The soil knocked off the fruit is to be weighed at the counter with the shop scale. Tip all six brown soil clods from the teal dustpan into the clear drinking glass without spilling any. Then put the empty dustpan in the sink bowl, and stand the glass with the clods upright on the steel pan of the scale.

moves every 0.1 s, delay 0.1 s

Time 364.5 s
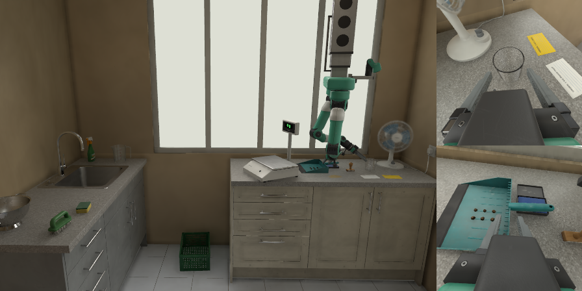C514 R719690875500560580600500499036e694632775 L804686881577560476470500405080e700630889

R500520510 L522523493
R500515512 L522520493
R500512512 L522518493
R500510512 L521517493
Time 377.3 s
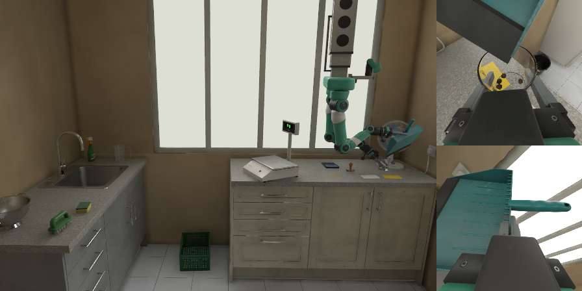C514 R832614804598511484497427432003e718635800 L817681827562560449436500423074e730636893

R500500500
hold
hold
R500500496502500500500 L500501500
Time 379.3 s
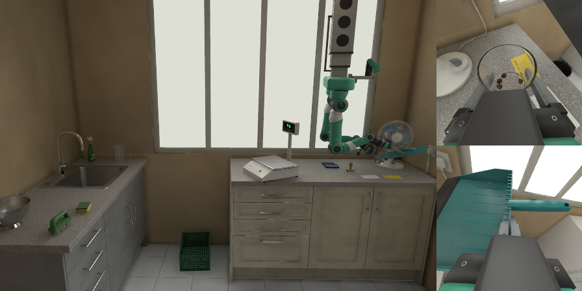C514 R816647777587544477481487403003e704636797 L824675858575560471464500407074e720635897

R477541474514507507500 L506488529501491499500
R483532481511506506500 L505490522501493499500
R488522488508504504500 L504493516500495500500
R493512494 L502496509500497500500
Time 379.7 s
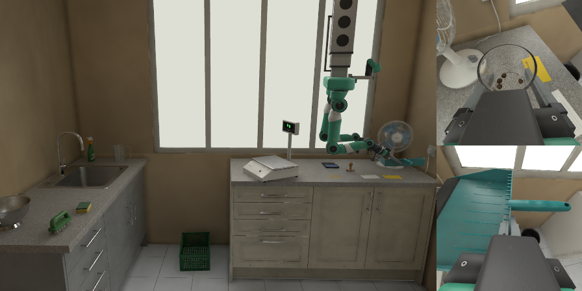C514 R809659769582553478475498403003e701636797 L825672867577560478473500404074e719635896

L501498504
hold
hold
R501499500
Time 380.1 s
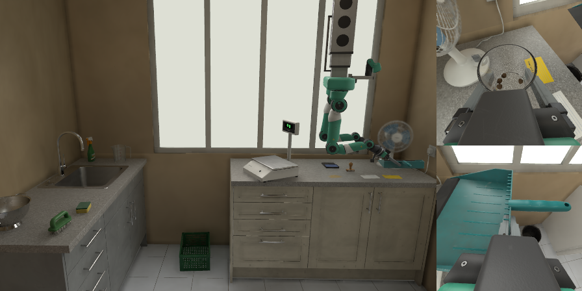C514 R808660769581555478475499403003e700636798 L825672868577560479474500403074e719635896

R501499500501500499500
B500499497
B501497488
B502494475
B504491461
B504488449
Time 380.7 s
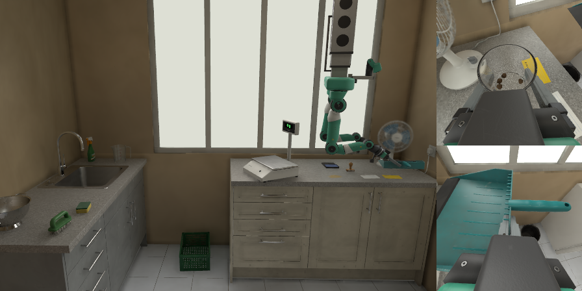C514 R805660763580554475470500405003e698636797 L826672861576560475469500405074e722635893

B505486440
B505484432
B506482426
B506481423
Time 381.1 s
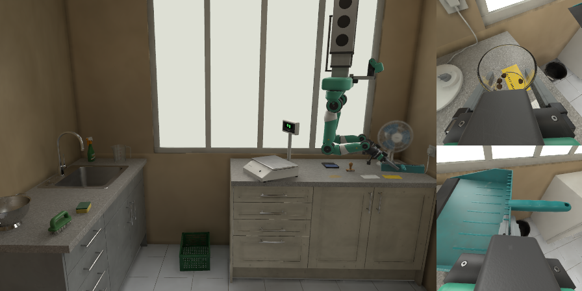C514 R788660742574554460453500412003e689636794 L828672834571560462452500412074e732635885

B506481423
B506482425
B506483429
B505485436
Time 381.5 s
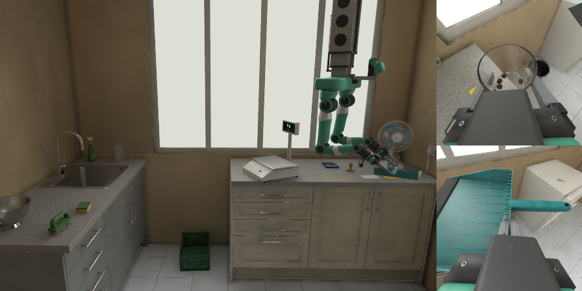C514 R763660720563554445434500425003e678636794 L823672801560560447434500425074e740635872

B504487445
B503490456
B503493468
B502496481
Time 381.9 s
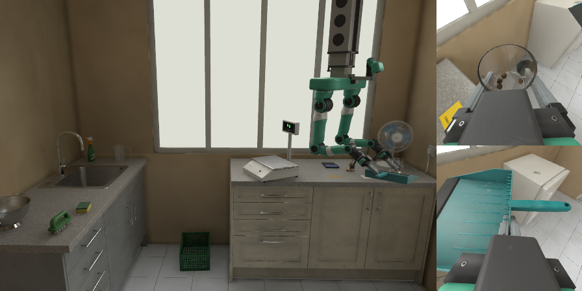C514 R744660709554554436424500435003e672636795 L815672780552560439423500436074e744635864

B501498493
B500497499
B499494499
B499491496
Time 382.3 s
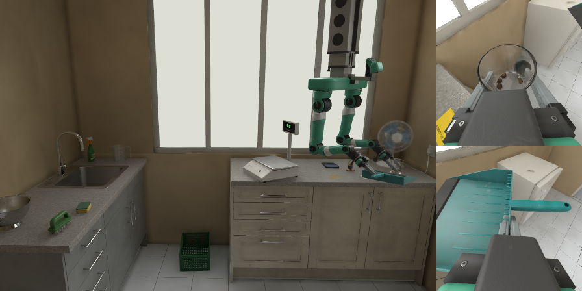C514 R741660707552554435422500437003e671636794 L813672777550560437422500438074e744635863

B498487493
B498483491
B498480490
B498477489
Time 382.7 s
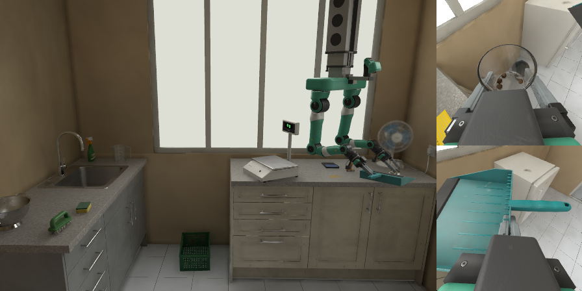C514 R733660704551554433421500439003e664636792 L807672772549560436420500439074e739635858

B497474487
B496470486
B496467484
B496464482
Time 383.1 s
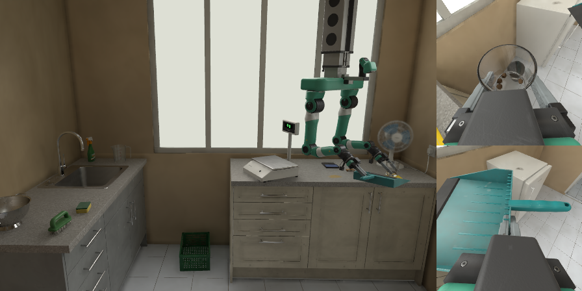C514 R719660697549554432419500442003e652636787 L795672762546560434418500443074e730635851

B495461481
B495458480
B494455478
B494452476
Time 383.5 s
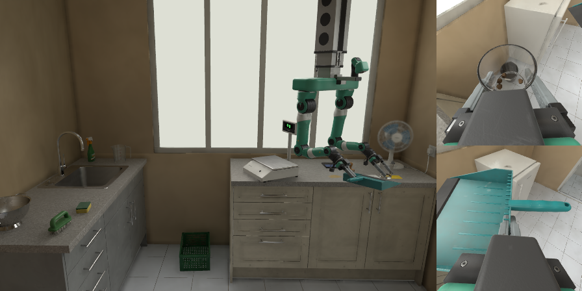C514 R697660688545554429415500447003e635636782 L777672749542560432415500447074e716635841

B494449475
B493447474
B493445473
B492442472
